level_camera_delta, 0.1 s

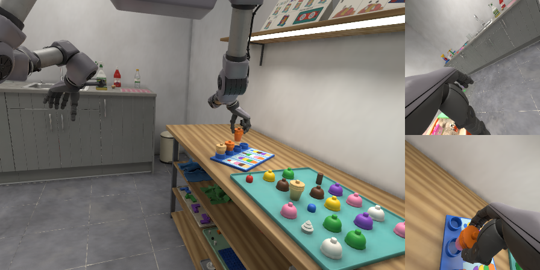R 216 308 1245, 0 100 1, 94 0 35, 45, tips 14 15 124, 23 74 125, 5 74 126, -12 41 60, -27 38 54. L -499 203 912, -23 97 5, 75 21 -63, 96, tips 15 12 123, 26 -105 124, 5 -106 125, -16 -106 122, -40 -102 103. Base. Camera 1211, 2 27 96, 100 -8 0

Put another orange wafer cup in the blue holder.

R501522499500500500485t500505499i500497499m500497499r500500500l500500500 B500500500
